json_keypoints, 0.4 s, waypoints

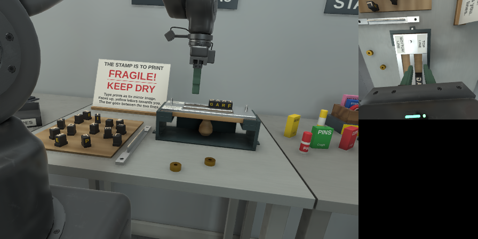R 575 -197 139, 0 0 -100, 100 2 0, 27. Base. Camera -85 -207 251, 95 8 -31, 10 -99 6
{"arm": {"points": [575.5, -197.1, 258.9, 551.7, -197.4, 138.9, 598.9, -196.4, 138.8]}, "base": [0.0, 0.0, 0.000]}

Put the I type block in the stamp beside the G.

{"arm": {"points": [578.2, -34.2, 259.0, 554.8, -39.4, 139.1, 600.8, -28.8, 138.9]}}
